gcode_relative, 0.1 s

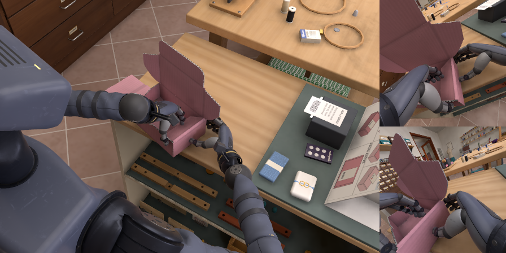R 562 -61 843, 8 90 -42, 98 0 18, 62, tips 15 8 125, 21 85 125, 4 85 125, -13 85 121, -27 87 109. L 506 0 861, 3 -18 -98, -100 -6 -2, 71, tips 15 -3 124, 21 -90 125, 4 -90 125, -13 -90 121, -28 -92 108. Base. Camera -100 -395 1800, 54 30 -78, 52 -86 3

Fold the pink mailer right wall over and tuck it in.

T1 G91 G1 X0.0 Y0.0 Z0.0 A0.0 B0.0 C0.0 S47.1
T1 M100 (thumb) 0.4 1.2 -0.3
T2 G91 G1 X0.0 Y-2.5 Z-3.3 A-0.7 B5.6 C-3.8 S56.0
